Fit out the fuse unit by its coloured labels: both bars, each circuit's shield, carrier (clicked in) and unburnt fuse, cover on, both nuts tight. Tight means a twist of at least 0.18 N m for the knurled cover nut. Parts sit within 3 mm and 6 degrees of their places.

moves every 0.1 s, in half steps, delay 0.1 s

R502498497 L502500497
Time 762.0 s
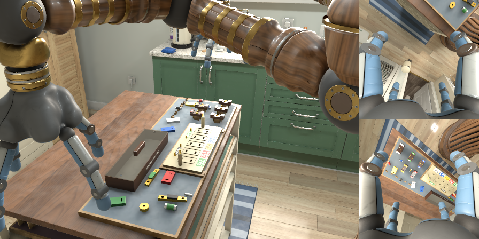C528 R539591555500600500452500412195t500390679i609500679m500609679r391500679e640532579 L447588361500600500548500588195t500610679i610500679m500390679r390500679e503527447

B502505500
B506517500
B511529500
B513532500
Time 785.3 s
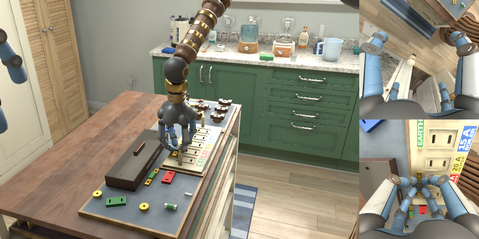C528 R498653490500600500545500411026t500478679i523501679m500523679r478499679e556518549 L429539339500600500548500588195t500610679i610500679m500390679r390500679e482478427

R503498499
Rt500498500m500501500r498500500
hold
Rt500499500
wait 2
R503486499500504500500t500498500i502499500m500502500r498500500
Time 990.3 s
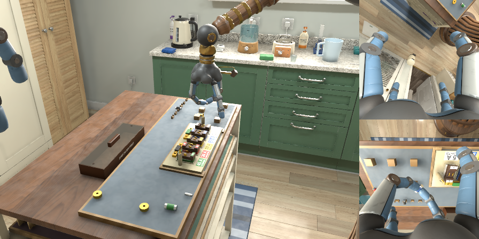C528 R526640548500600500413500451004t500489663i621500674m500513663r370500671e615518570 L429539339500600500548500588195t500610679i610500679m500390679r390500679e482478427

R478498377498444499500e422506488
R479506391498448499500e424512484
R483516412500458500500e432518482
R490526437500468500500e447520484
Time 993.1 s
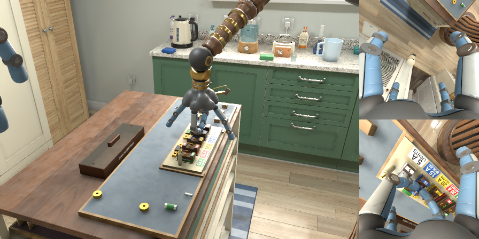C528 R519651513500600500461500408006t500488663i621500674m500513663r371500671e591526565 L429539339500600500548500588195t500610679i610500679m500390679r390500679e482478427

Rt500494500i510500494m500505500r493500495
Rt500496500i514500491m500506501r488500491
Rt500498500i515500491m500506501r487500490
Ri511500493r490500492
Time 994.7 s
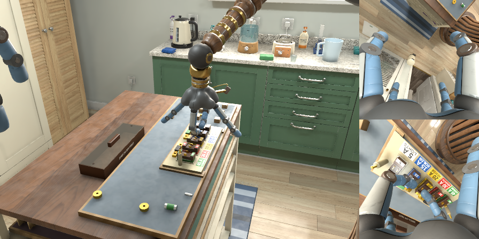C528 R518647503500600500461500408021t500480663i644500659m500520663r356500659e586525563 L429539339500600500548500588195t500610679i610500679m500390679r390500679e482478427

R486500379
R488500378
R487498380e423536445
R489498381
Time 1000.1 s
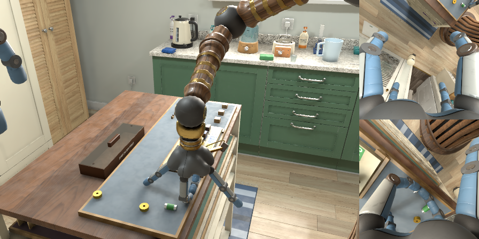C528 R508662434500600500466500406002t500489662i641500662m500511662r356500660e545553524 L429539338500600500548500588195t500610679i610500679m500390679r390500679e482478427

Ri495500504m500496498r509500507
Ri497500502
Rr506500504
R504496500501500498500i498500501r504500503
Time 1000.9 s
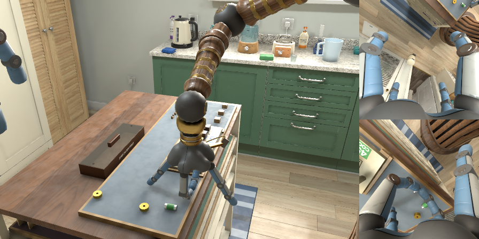C528 R508657435500600500466500406001t500489662i627500672m500510662r369500670e545551525 L429539338500600500548500588195t500610679i610500679m500390679r390500679e482478427

R514446572e533452567
R520466606501500503500e554450583
R524484619e568458582
R525496622e576462577
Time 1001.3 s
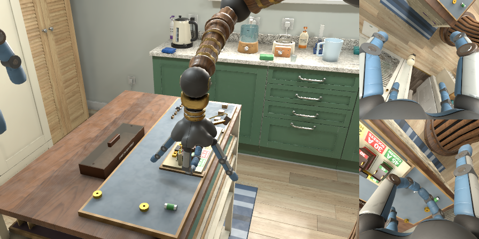C528 R512647455498600501466500406001t500489662i627500672m500510662r369500670e556540542 L429539338500600500548500588195t500610679i610500679m500390679r390500679e482478427

R525500622502500501500e577460571
R524500619e578460565
R524500619501500503500e579456559
R523498618501502503500
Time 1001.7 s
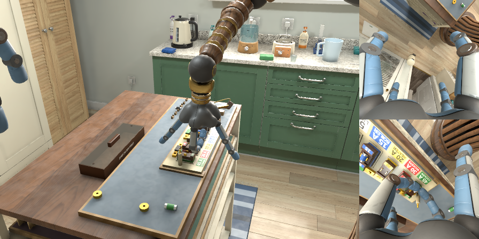C528 R517647481496600501466500406001t500489662i627500672m500510662r369500670e574531557 L429539339500600500548500588195t500610679i610500679m500390679r390500679e482477427

R523498618
R524498617502500501500
R523500614502500504500e566460530
R520500603
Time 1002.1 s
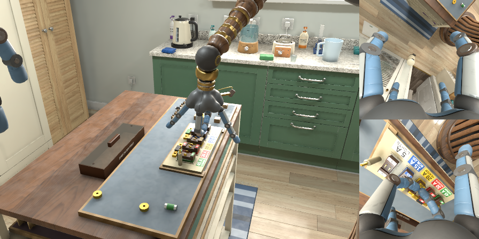C528 R521647504495600501466499406001t500489662i627500672m500510662r369500670e588524564 L429539339500600500548500588195t500610679i610500679m500390679r390500679e482477427

R517498583
R513498562502500501500
R508500546
R506502526
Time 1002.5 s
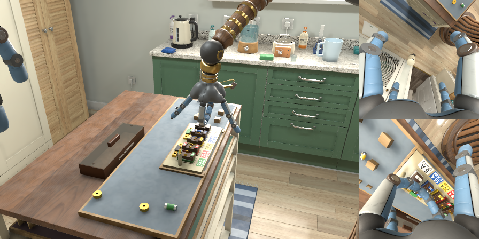C528 R525647523494600502466500406001t500489662i627500672m500510662r369500670e600517569 L429539339500600500548500588195t500610679i610500679m500390679r390500679e482478427

R504506514
R502508505
hold
R502502497
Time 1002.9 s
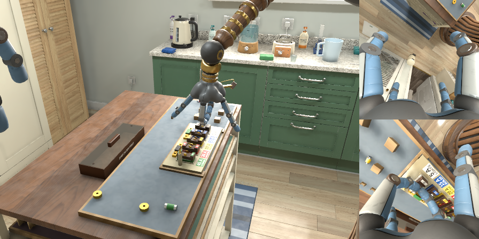C528 R525649525494600502466500406001t500489662i627500672m500510662r369500670e601517569 L429539339500600500548500588195t500610679i610500679m500390679r390500679e482478427

hold
hold
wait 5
R500498496
hold
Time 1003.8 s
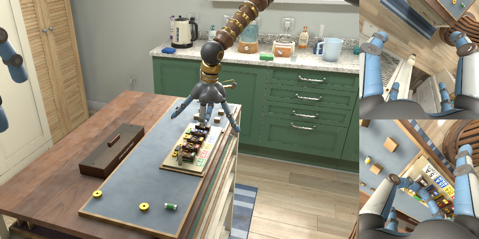C528 R525649525494600502466500406001t500489662i627500672m500510662r369500670e601518569 L429539339500600500548500588195t500610679i610500679m500390679r390500679e482478427

R500498496
hold
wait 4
R501504498
R501508498
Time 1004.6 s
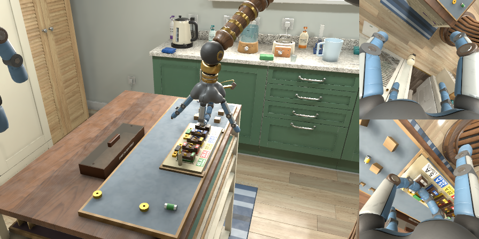C528 R525649524494600502466500406001t500489662i627500672m500510662r369500670e601518569 L429539339500600500548500588195t500610679i610500679m500390679r390500679e482478427

R502508497
R500506496
hold
hold
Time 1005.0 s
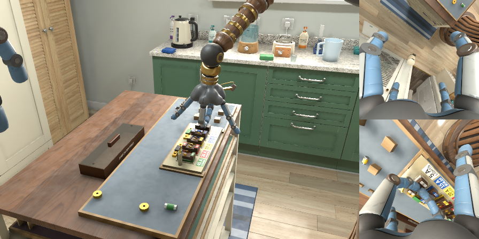C528 R525651524494600502466500406001t500490662i627500672m500510662r369500670e600519568 L429539339500600500548500588195t500610679i610500679m500390679r390500679e482478427

hold
Rt500502499i504500497m500497498r499500499
Rt500501500i502500499m500499500
Rt500499500i501500500m500501500r499500500
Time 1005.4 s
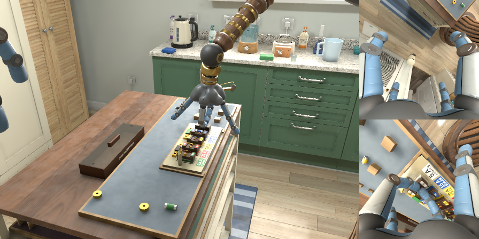C528 R525651524494600502466500406001t500489662i626500673m500510662r371500671e600519568 L429539339500600500548500588195t500610679i610500679m500390679r390500679e482478427

Rt500498500m500502500
Rt500497500m500502500
Rt500497500i499500500m500503500
Rt500496500i508500495m500504500r493500495
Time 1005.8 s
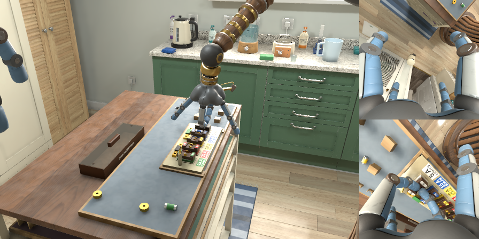C528 R525651524494600502466500406004t500488662i627500672m500512662r370500670e600520568 L429539339500600500548500588195t500610679i610500679m500390679r390500679e482478427

Ri514500490m500504500r489500492
Rt500498501m500503501r488500491
Rr491500492
Ri505500496r494500495
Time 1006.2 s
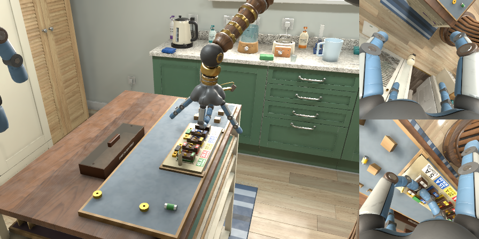C528 R525651524494600502466500406012t500484662i637500666m500516662r360500663e600520568 L429539339500600500548500588195t500610679i610500679m500390679r390500679e482478427

Ri505500496
Ri505500496r495500496
Ri505500495
Ri504500496
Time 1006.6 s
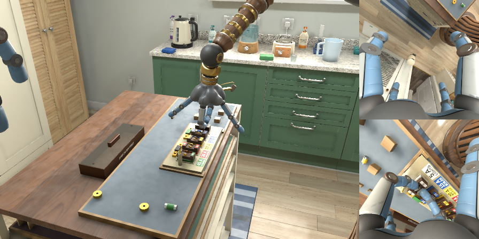C528 R525651524494600502466500406013t500484663i642500662m500516663r356500659e600519568 L429539339500600500548500588195t500610679i610500679m500390679r390500679e482478427

R501498498i504500496
R497498501500502500500
R495498502
R495498502
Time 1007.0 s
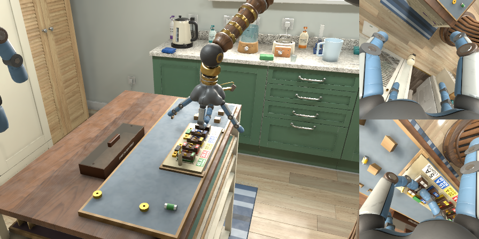C528 R524651525494600502465500406013t500484663i642500661m500516663r354500657e600520568 L429539339500600500548500588195t500610679i610500679m500390679r390500679e482478427

R495498502
hold
Rt500499500
hold
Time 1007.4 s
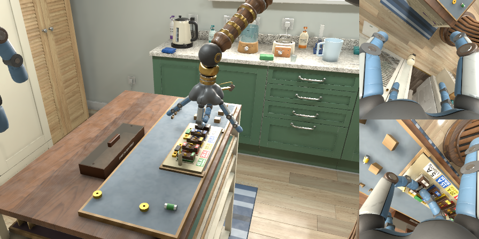C528 R523651525494600502465500407013t500483663i642500661m500516663r354500657e600520568 L429539339500600500548500588195t500610679i610500679m500390679r390500679e482478427

hold
Rt500505500i504500496m500495500
hold
Rt500505500m500495500
Rt500506499m500495499
Rt500506499m500499499
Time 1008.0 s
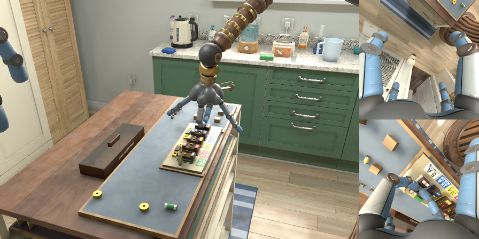C528 R523651525494600502464500407006t500487664i641500662m500512663r354500657e600520568 L429539339500600500548500588195t500610679i610500679m500390679r390500679e482478427

Rt500506499
Rt500501498i504500496m500497498r501500501
Rt500501498i502500498m500496498r503500503
Ri501500499r504500504
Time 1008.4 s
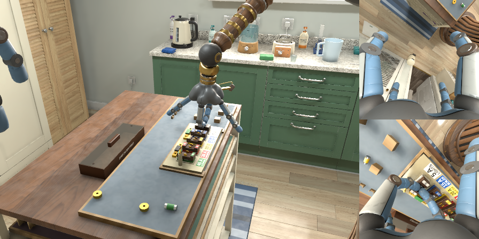C528 R523651525494600502464500407002t500490664i641500662m500512663r354500657e600520568 L429539339500600500548500588195t500610679i610500679m500390679r390500679e482478427

hold
Ri502500498r503500502
Rt500501499m500498499r501500501
Rt500498499m500501499r498500498
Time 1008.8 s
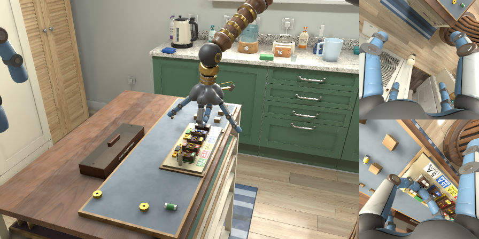C528 R523651525494600502464500407002t500489663i638500665m500511663r359500662e600520568 L429539339500600500548500588195t500610679i610500679m500390679r390500679e482478427

Rt500495500i504500497m500504500r496500496
Rt500494500i506500495m500506500r497500497
Ri505500496r495500496
Rt500495501i505500496m500503500r495500496
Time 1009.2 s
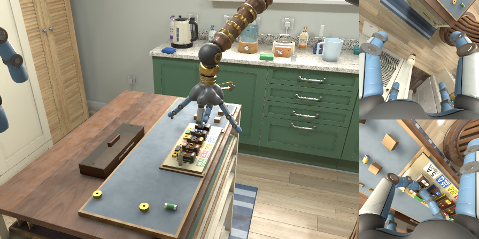C528 R523651525494600502464500407010t500485662i640500663m500515663r359500662e600520568 L429539339500600500548500588195t500610679i610500679m500390679r390500679e482478427

Ri505500496r495500496
Ri505500496
hold
Rt500498501
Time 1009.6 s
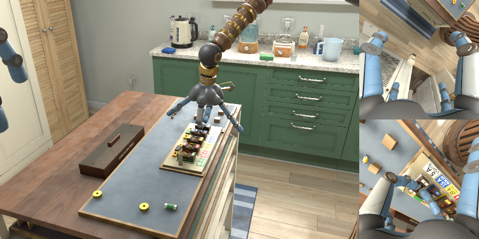C528 R523651525494600502465500407014t500483662i645500659m500517663r354500657e600520568 L429539339500600500548500588195t500610679i610500679m500390679r390500679e482478427

Ri502500498
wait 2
R500484500t500499501
R500466500500500500500e498476503
R500440500500504500500e499454506
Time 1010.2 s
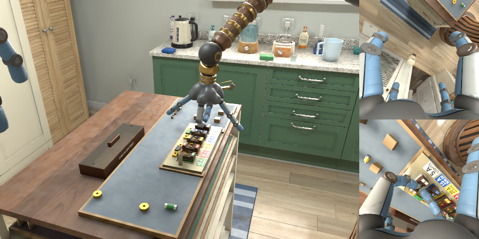C528 R523649525494600502464500407015t500482663i644500659m500517663r354500657e600519568 L429539339500600500548500588195t500610679i610500679m500390679r390500679e482478427

R502422504501514498500t500501500
R516436528501542494500
R529464553499574490500
R537486569501588489500e536508505
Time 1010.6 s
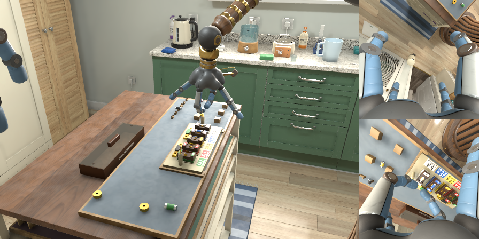C528 R525636530497600504444502417015t500482663i644500659m500517663r354500657e603510570 L429539339500600500548500588195t500610679i610500679m500390679r390500679e482478427

R538498575504590489500t500501500e530508503
R538500575508590491500e527512501
R536498574510590490500e527514501
R538498575512588491500e521512500
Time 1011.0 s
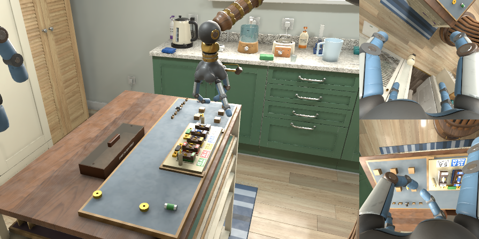C528 R534635546508600505404509472014t500483663i644500659m500517663r353500657e613511571 L429539339500600500548500588195t500610679i610500679m500390679r390500679e482477427

R538498575517588491500e516512500
R536498574518588492500e510514499
R537500572520588493500e505514498
R537504572523586492500e505514498
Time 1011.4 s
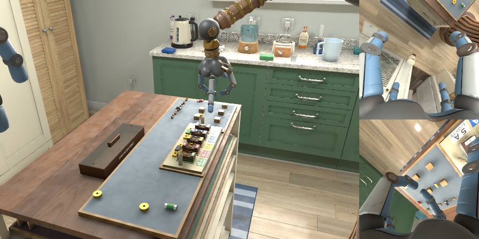C528 R542635563519598507409515539014t500483663i644500659m500517663r353500657e618513571 L429539339500600500548500588195t500610679i610500679m500390679r390500679e482478427

R535510568525582493500e499522497
R527520554524570495500e493526496
R520526537521558496500e480528495
R512528519516542495500
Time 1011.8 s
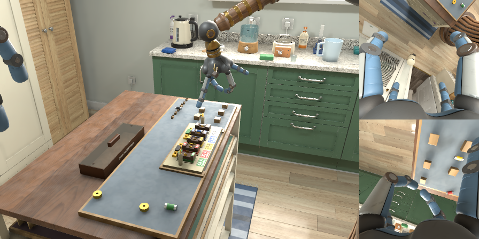C528 R549639577528595509447508584014t500483663i644500659m500517663r353500657e620517571 L429539339500600500548500588195t500610679i610500679m500390679r390500679e482478427

R507524508513530498500
R503518502509520500500
R503510499507512499500
R501504498504506500500
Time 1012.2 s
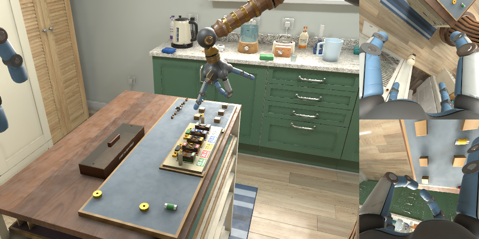C528 R551644579532594510467501594014t500483663i644500659m500517663r353500657e618522570 L429539339500600500548500588195t500610679i610500679m500390679r390500679e482478427

R500502496
R500500496500502500500
hold
hold
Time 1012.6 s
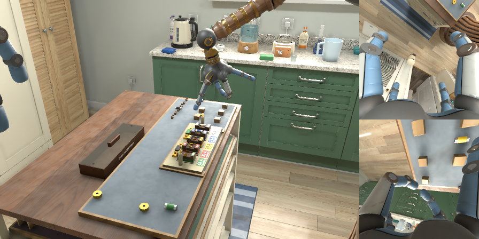C528 R551645579533594510469500595014t500483663i644500659m500517663r353500657e617523569 L429539339500600500548500588195t500610679i610500679m500390679r390500679e482478427

hold
R496502495500498500500
R492508493
R494514494
R499516497
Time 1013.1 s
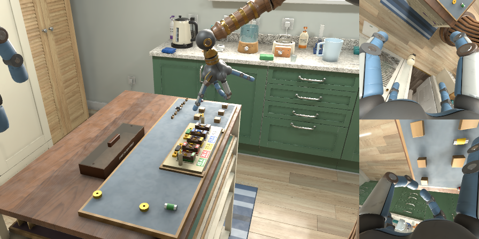C528 R549646579533594510468500595014t500483663i644500659m500517663r353500657e616525569 L429539339500600500548500588195t500610679i610500679m500390679r390500679e482478427

R501514498
R501510498
hold
R502500497
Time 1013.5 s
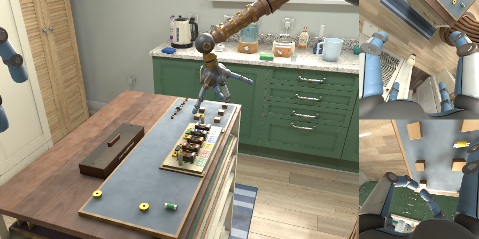C528 R549649579533594510468500595014t500483663i644500659m500517663r353500657e615527568 L429539339500600500548500588195t500610679i610500679m500390679r390500679e482478427

R508498493
R517498491e502496501
R519498490
R520498493
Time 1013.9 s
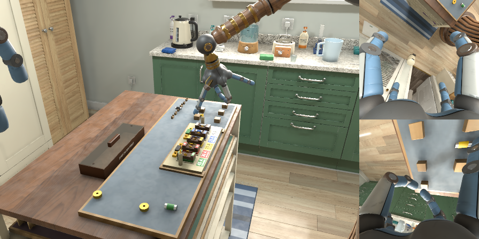C528 R551650578533594511468500595014t500483663i644500659m500517663r353500657e616526569 L429539339500600500548500588195t500610679i610500679m500390679r390500679e482477427

R521498491
R521496491
R519496490
R517498491
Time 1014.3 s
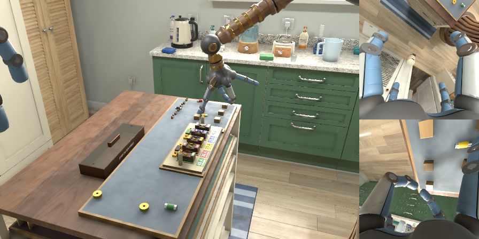C528 R555650577532594511468500595014t500483663i644500659m500517663r353500657e620526569 L429539339500600500548500588195t500610679i610500679m500390679r390500679e482477427

R516498493
R512496495
R505492496
R497488498
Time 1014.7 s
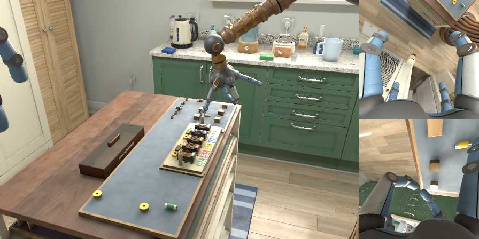C528 R558649576532594511468500595014t500483663i644500659m500517663r353500657e623525569 L429539339500600500548500588195t500610679i610500679m500390679r390500679e482478427

R497482498
R499476497
R501480498
R502488497
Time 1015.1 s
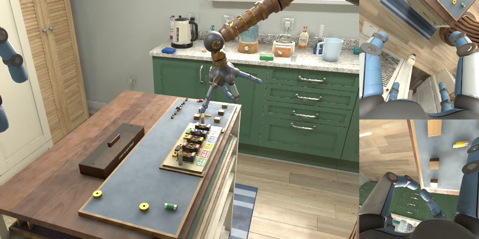C528 R558646576532594511468500595014t500483663i644500659m500517663r353500657e624524569 L429539339500600500548500588195t500610679i610500679m500390679r390500679e482478427

R502494497
hold
hold
hold
hold
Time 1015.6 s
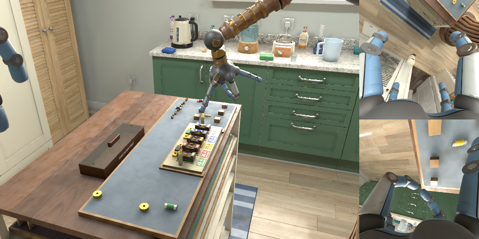C528 R558645576533594511468500595014t500483663i644500659m500517663r353500657e624523570 L429539339500600500548500588195t500610679i610500679m500390679r390500679e482478427

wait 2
R498494495497490501500t500495500m500505500e487492502
R494490494492476502500
R484488488485456503500
R475492483481440505500
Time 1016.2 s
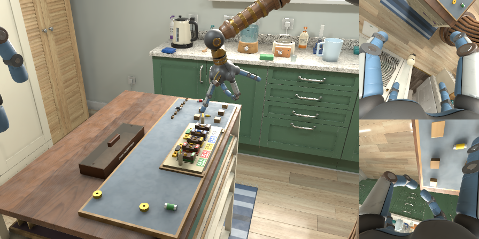C528 R557644576531594511460503592020t500480663i644500659m500520663r353500657e624521570 L429539339500600500548500588195t500610679i610500679m500390679r390500679e482478427

R469494482478428506500e487488502
R467496481478422506500e485484503
R463496479480420507500e483488502
R463498479482418508500e490492501
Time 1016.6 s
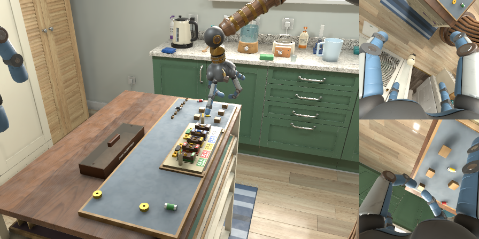C528 R549643572521597509415513552024t500479663i644500659m500522663r353500657e622517571 L429539339500600500548500588195t500610679i610500679m500390679r390500679e482478427

R465500480483416509500e490490501
R466502479487416511500e488496500
R466504479490418510500e488496500
R468510480492418509500e484498500
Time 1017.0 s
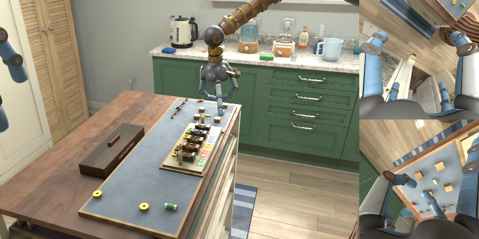C528 R542644568510599507401511498024t500479663i644500659m500522663r353500657e621515571 L429539339500600500548500588195t500610679i610500679m500390679r390500679e482478427

R467514481494416510500e482504499
R470518483496416511500e485508498
R478524485499418511500e489508499
R484528488500424512500e489508499
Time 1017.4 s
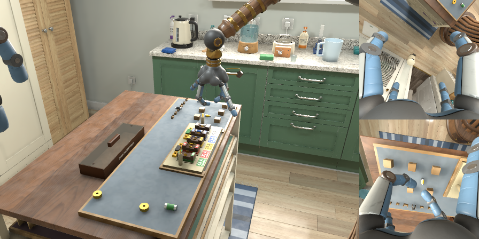C528 R534647565499600505421503439024t500478663i644500659m500522663r353500657e618515571 L429539339500600500548500588195t500610679i610500679m500390679r390500679e482478427

R490526490503436511500e499520497
R495520493504450509500e519538495
R500516496503464506500e516534495
R501510498502474504500e504516498
